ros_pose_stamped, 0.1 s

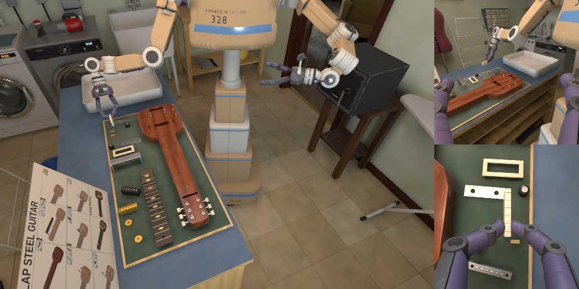R 359 -582 129, 48 22 -85, 41 -91 0, 1, tips 0 -8 145, 0 9 146. L 380 128 372, -25 -97 -7, -97 25 0, 126, tips 0 75 146, 0 -74 147. Base. Camera 1288 -45 888, -70 -2 -71, -2 100 -1
right_pose: {position: {x: 0.3594, y: -0.5820, z: 0.1292}, orientation: {x: -0.939, y: -0.203, z: -0.270, w: 0.059}}
right_gripper: {position: 0.0008}
right_thumb: {thumb_x: 0.0000, thumb_y: -0.0081, thumb_z: 0.1446}
right_index: {index_x: 0.0000, index_y: 0.0094, index_z: 0.1459}
left_pose: {position: {x: 0.3801, y: 0.1276, z: 0.3723}, orientation: {x: 0.448, y: -0.578, z: 0.416, w: 0.540}}
left_gripper: {position: 0.1261}
left_thumb: {thumb_x: 0.0000, thumb_y: 0.0746, thumb_z: 0.1460}
left_index: {index_x: 0.0000, index_y: -0.0741, index_z: 0.1465}
base: {forward: 0.0000, left: 0.0000, turn_left: 0.000}

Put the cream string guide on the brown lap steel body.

right_pose: {position: {x: 0.3599, y: -0.5823, z: 0.1287}, orientation: {x: -0.939, y: -0.203, z: -0.270, w: 0.059}}
right_gripper: {position: 0.0000}
right_thumb: {thumb_x: 0.0000, thumb_y: 0.0210, thumb_z: 0.1256}
right_index: {index_x: 0.0000, index_y: -0.0331, index_z: 0.1135}
left_pose: {position: {x: 0.3810, y: 0.1272, z: 0.3722}, orientation: {x: 0.448, y: -0.578, z: 0.416, w: 0.540}}
base: {forward: 0.0274, left: 0.0143, turn_left: 0.017}
